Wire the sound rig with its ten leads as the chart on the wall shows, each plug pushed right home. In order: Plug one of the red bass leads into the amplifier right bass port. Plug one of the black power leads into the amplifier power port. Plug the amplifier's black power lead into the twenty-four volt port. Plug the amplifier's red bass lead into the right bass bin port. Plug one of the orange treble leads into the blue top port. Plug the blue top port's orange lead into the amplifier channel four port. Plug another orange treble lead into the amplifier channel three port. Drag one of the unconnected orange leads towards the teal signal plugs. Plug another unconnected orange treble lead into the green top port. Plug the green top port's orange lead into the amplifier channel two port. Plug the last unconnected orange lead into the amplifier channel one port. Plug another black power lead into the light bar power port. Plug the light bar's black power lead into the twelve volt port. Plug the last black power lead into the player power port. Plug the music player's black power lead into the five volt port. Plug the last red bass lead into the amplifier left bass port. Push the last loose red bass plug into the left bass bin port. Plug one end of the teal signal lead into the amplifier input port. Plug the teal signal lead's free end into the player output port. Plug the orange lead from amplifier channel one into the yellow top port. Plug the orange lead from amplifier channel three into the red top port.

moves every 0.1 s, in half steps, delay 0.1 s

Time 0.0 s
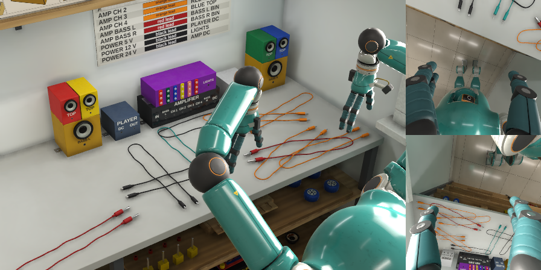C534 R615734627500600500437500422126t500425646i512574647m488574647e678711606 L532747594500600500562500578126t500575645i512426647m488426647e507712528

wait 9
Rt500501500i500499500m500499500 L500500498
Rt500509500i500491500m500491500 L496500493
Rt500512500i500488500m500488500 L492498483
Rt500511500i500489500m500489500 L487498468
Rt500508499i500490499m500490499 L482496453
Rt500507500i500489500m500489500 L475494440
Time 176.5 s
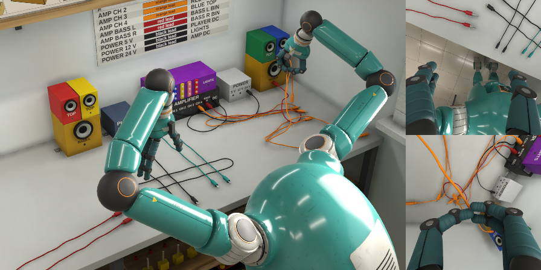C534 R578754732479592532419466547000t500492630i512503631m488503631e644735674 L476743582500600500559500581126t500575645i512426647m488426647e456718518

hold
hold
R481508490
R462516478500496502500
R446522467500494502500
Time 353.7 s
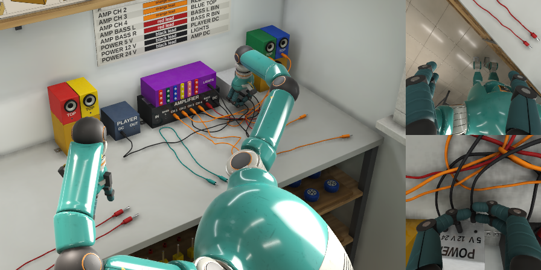C534 R542802755502597523416514448003t500488630i512506631m488510631e568740671 L441743526500600500528500596126t500575645i512426647m488426647e444718459

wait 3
R497500503
R493500508
R492500510
R492500510
R494498510
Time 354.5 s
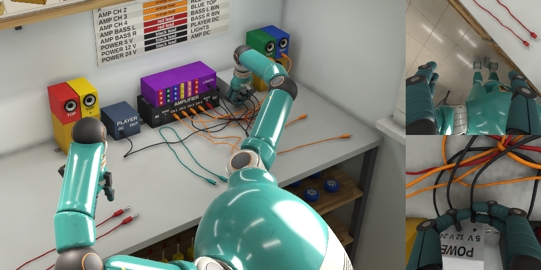C534 R541802756502597523416514448003t500488630i512507631m488510631e567741672 L441743526500600500528500596126t500575645i512426647m488426647e444718459

R494498510498498500500
R494498510
R494498510
R493500508
R495504507
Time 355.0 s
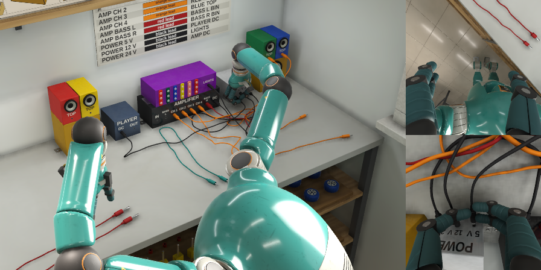C534 R539802758502598522416513447003t500488630i512507631m488510631e563742675 L441743526500600500528500596126t500575645i512426647m488426647e444718459

R496506509
R494504511t500512492i500490494m500489494
R492502512t500514491m500488493
R500502502t500515490i500488493m500487493
R502504502
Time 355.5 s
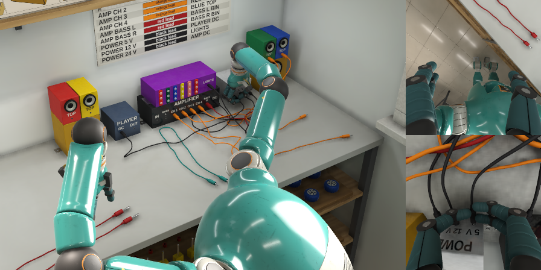C534 R539802759502598521416513447003t500488630i512507631m488510631e560743676 L442743525500600500528500596126t500575645i512426647m488426647e444718459

hold
hold
hold
hold
R503504497
R508504490500500498500
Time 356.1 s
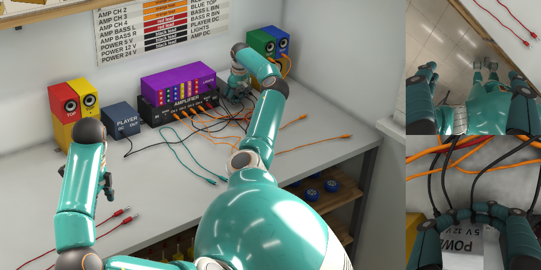C534 R539802759502598522416513447003t500488630i512507631m488510631e561743675 L441743525500600500528500596126t500575645i512426647m488426647e444718459

R511504485
R512502487
R507502492t500512492i500491494m500489494
Rt500511493i500491495m500490495
hold
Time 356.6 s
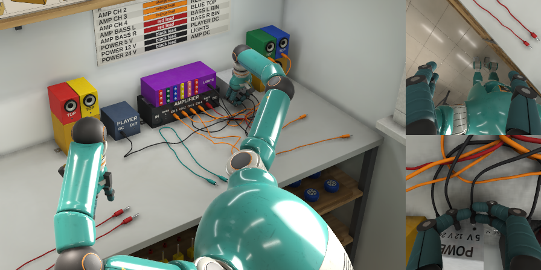C534 R541803757503598522416514447003t500488630i512507631m488510631e565741673 L441743526500600500528500596126t500575645i512426647m488426647e444718459

hold
R500498502498500498500
R497496505493500497500
R493496508491500496500
R492496510490500494500
R493496508492500493500
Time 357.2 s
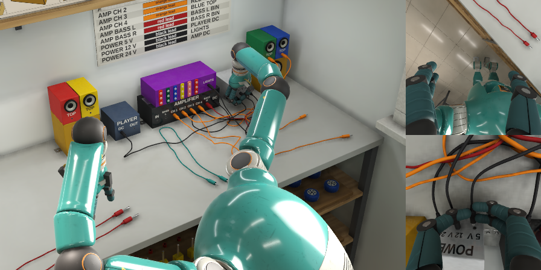C534 R540802758505598518416513447003t500488630i512507631m488510631e560743676 L441743526500600500528500596126t500575645i512426647m488426647e444718459

R495500505
R497504507
R497506507t500512492i500491494m500489494
R496506509t500513491i500490493m500488493
R496502509t500514490i500488492m500487493
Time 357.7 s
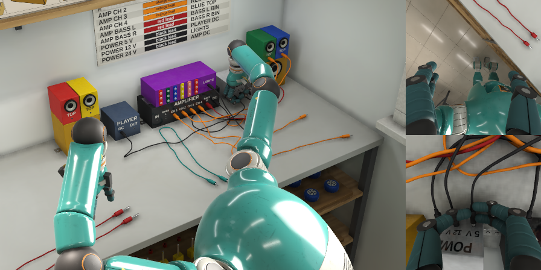C534 R539802759507599514417514446003t500488630i512507631m488510631e554745678 L441743525500600500528500596126t500575645i512426647m488426647e444718459

R496500509t500515490
R500504502
hold
hold
hold
